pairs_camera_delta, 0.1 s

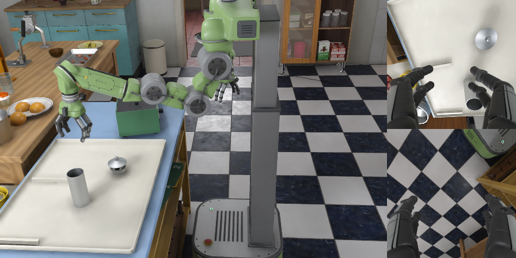R 202 -199 2439, 5 87 49, -76 35 -54, 126, tips 18 -74 147, 18 74 147, -18 74 147, -18 -74 147. L -455 19 1572, -5 85 52, 94 22 -27, 71, tips 18 44 147, 18 -44 147, -18 -44 147, -18 44 147. Base. Camera 1756, -5 -87 -49

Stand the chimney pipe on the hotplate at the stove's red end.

R: position x=+0 y=+0 z=+0 rotation rx=+0.1 ry=+0.0 rz=+0.0 index index_x=+0 index_y=+0 index_z=+0 middle middle_x=+0 middle_y=+0 middle_z=+0 ring ring_x=+0 ring_y=+0 ring_z=+0 | L: position x=+6 y=+34 z=-58 rotation rx=-1.0 ry=-15.6 rz=-11.9 grip=+1 thumb thumb_x=+0 thumb_y=+0 thumb_z=+0 index index_x=+0 index_y=+0 index_z=+0 middle middle_x=+0 middle_y=+0 middle_z=+0 ring ring_x=+0 ring_y=+0 ring_z=+0 | base forward=+0 left=+0 turn_left=+0.0
